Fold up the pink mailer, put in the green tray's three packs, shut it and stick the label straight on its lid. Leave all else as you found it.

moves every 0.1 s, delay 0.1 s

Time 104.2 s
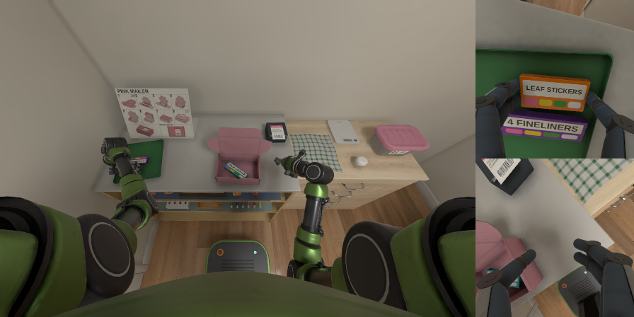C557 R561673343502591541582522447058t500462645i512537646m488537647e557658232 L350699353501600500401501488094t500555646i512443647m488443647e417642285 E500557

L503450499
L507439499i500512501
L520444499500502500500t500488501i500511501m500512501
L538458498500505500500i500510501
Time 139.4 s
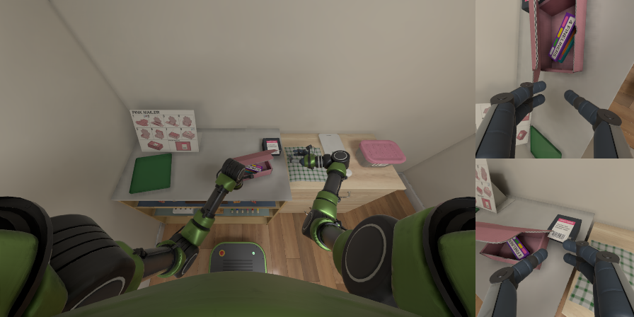C557 R582689374456557569583497555025t500479645i512521646m488521646e576652271 L499692345500576565511565424028t500523645i512478647m488478647e453658250 E500557

R491507516519468465500 L480506537502507496500
R489506515517467465500 L487507540502507497500
R487506513516465466500 L491507539503507497500
R484505511514464467500 L494504527502505498500
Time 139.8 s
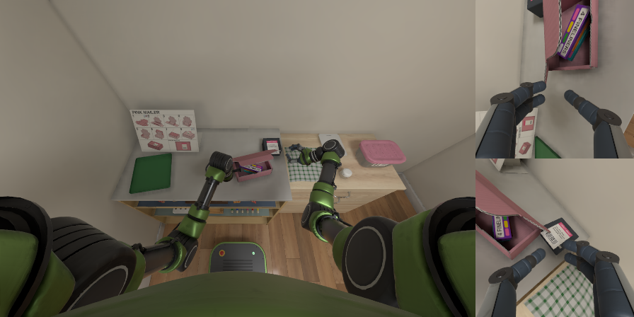C557 R579692380456560567549454574027t500477646i512522647m488522647e576649277 L492694357509575566507565425028t500523645i512478647m488478647e454657254 E500557

R480505508512463468500 L496502514
R471507507510465471500
R465508505507470475500
R471507503505480483500
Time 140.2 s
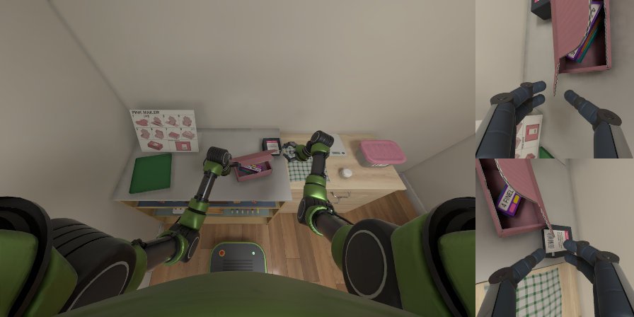C557 R573694383453567557495433574028t500477646i512522647m488522647e572648281 L490695364513574566505566425028t500523645i512478647m488478647e454656259 E500557

hold
R495501500
hold
R500499499500500500500
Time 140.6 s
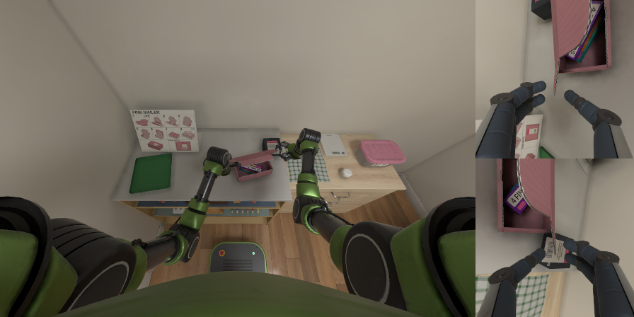C557 R566696384454572552472433569028t500477646i512522647m488522647e568648283 L491695364513574566505566425028t500523645i512478647m488478647e455656259 E500557

hold
R497502501 L500502501
R494507504 L501508506
R492512507 L503513510
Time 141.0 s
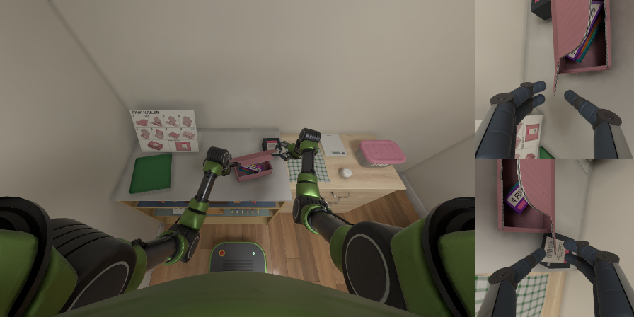C557 R566696384454572552472433569028t500477646i512522647m488522647e568648283 L490696364513574566505566425028t500523645i512478647m488478647e454656259 E500557

R491515509500501501500 L504515513500501501500
R491516510 L504516513
R490516510 L504516513
R491513507 L503513511
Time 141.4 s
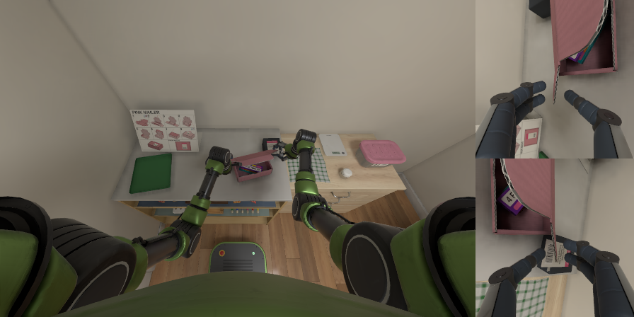C557 R563701387453572552473433569028t500477646i512522647m488522647e568646285 L492700368513574566504566425028t500523645i512478647m488478647e456655263 E500557

R494507504 L501507506501500500500
hold
hold
Rt500505500i500495500m500495500 Lt500495500i500505500m500505500
